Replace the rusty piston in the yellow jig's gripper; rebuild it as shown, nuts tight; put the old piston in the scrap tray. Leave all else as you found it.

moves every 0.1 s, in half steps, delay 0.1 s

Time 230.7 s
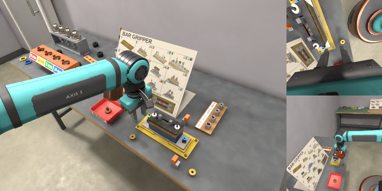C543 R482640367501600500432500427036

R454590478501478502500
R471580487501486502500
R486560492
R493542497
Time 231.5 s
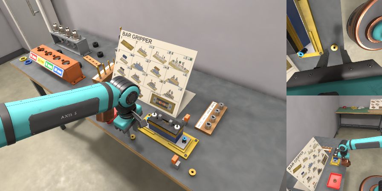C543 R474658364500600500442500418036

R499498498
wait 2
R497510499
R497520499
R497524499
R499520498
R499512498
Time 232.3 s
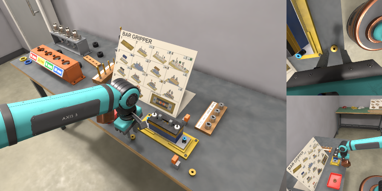C543 R474661364500600500442500418036

hold
hold
hold
R499498498500500500464
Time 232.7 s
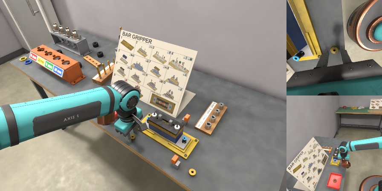C543 R474663364500600500442500418036

hold
hold
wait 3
R499486498
R499468498
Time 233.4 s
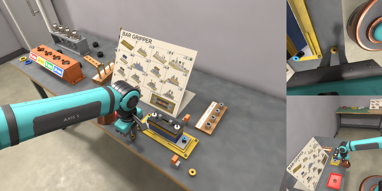C543 R474663364500600500442500418023

R500438500500496500500
R507412503500490500500
R516392507500478500500
R528386511499462498500
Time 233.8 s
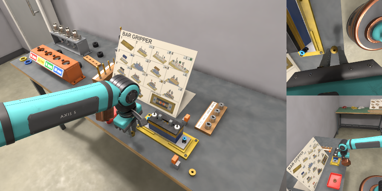C543 R475655364500600500444500417023

R545392520499440498500
R560402527500420500500
R572422531500406500500
R578442533500398500500
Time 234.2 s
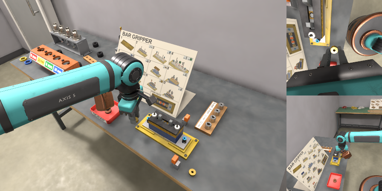C543 R481637367500600500471500404023

R573464533499402498500
R564478529499414498500
R548488522499436498500
R533494513502456499500
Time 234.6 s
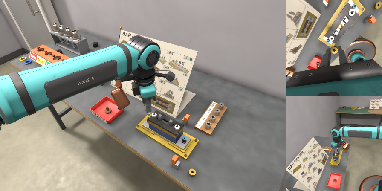C543 R494629372500600500527500404023

R516498507502476499500
hold
R500496500
hold
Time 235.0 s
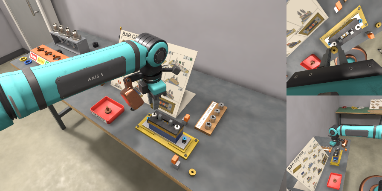C543 R498629374500600501546501411023

hold
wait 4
R497508499
R496520498
R496530498
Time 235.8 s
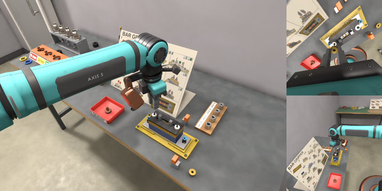C543 R498629374500600501546501411023

R497534499
R497530499
R497526499
R499518498
